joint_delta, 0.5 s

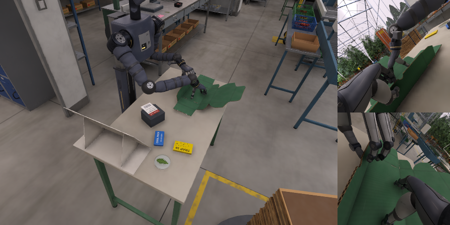R joints 50 10 -66 75 57 -56 -16, 535 87 818, 1 0 -100, 36 93 0, 96, tips 14 -10 124, 21 104 125, 3 108 125, -13 105 122, -28 103 103. L joints -23 13 -3 131 31 -43 -20, 424 152 874, 46 -21 -86, -78 37 -50, 14, tips 17 -36 121, 20 -60 122, 4 -69 123, -12 -74 122, -28 -76 109. Torso joints 721. Base. Camera 912 -1083 1721, -35 65 -68, 86 50 4

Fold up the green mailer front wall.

R497494495479505502488500t501500500i500500500m502499501r500500500l500500500 L624505484390510484507537t496527504i501485503m500495503r500499500l500499500 B500500500
